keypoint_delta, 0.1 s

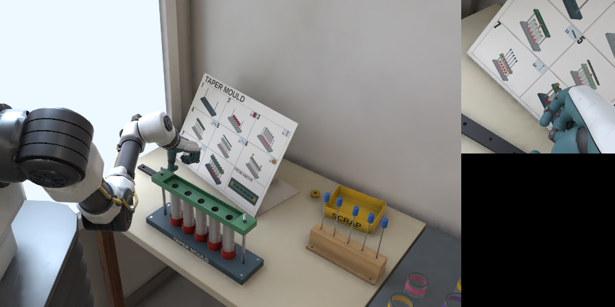R -133 859 1178, -2 100 0, 64 2 77, 19, tips 16 23 106, 17 70 108, 6 44 74, -10 41 66, -21 39 59. Base. Camera 1729, 1 56 83, 100 -1 0

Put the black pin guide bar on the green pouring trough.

R481548515500500500506499506t500500500i500501500m500500500r500500500l500500499 B500500500
